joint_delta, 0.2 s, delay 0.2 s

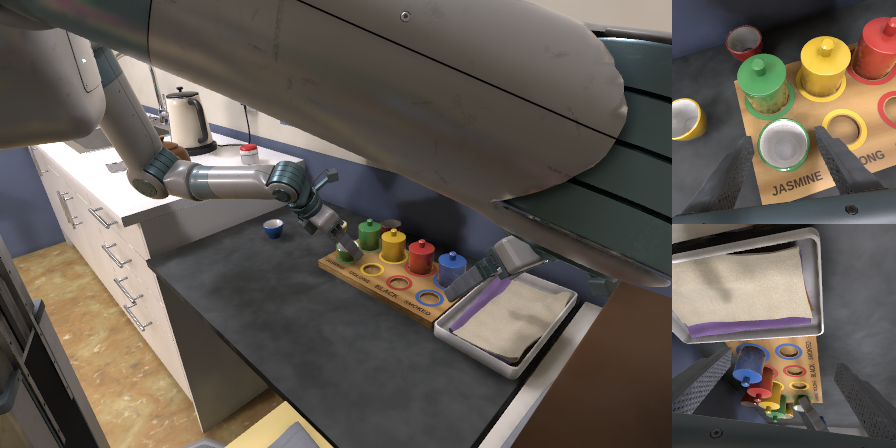R joints 62 39 -90 71 -66 50 103, 650 -181 913, 0 60 -80, -100 0 0, 128. L joints 9 23 -43 105 -5 -75 56, 556 175 830, 56 8 -82, 14 -99 0, 76. Torso joints 920. Base. Camera 187 -599 1331, 36 82 -45, 91 -42 -4

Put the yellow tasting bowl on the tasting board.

R500500500499500500500500 L489520512580511439495500 B500500500
